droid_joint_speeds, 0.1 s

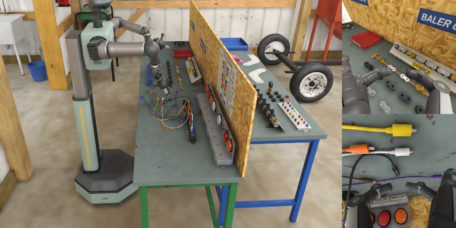R joints 98 17 -124 111 -53 -33 90, 538 -52 48, 48 7 -88, 0 100 8, 26, tips 0 -23 129, 23 99 132, 0 21 130, -23 100 131. L joints 65 87 -76 125 -44 -63 -133, 562 517 227, 73 50 -47, 57 -82 1, 25, tips 0 23 129, 23 -102 129, 0 -20 131, -23 -103 129. Torso joints 820. Base. Camera 429 -2123 1057, 5 87 -49, 100 -5 0

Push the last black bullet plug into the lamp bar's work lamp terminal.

[-0.27, -0.05, -0.09, -0.16, 0.18, -0.19, -0.14, 0.80, 0.000, 0.000, 0.000, 0.000, 0.000, 0.000, 0.000, 0.000, 0.000, 0.000, 0.000, 0.000, 0.00, 0.01, 0.00, 0.00, 0.01, 0.00, 0.00, 0.80, 0.000, 0.000, 0.000, 0.000, 0.000, 0.000, 0.000, 0.000, 0.000, 0.000, 0.000, 0.000, 0.000, 0.000, 0.000, 0.00]
